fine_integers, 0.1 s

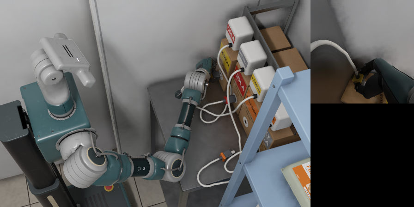R 656 157 58, 69 -7 -72, 10 100 0, 22, tips 18 26 125, 24 64 126, 7 63 125, -10 43 56, -22 42 51. Base. Camera 76 -665 1498, 19 47 -86, 93 -37 0
65610,15733,5815,1175,23736,-466,2176,1826,2650,12457,2363,6361,12623,667,6291,12468,-1046,4271,5614,-2200,4201,5129,0,0,0

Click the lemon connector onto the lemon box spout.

66096,15463,5797,978,23713,-399,680,1947,6156,11052,2066,4308,11823,567,4896,11835,-1075,4261,5572,-2160,4197,5129,11,-2,0
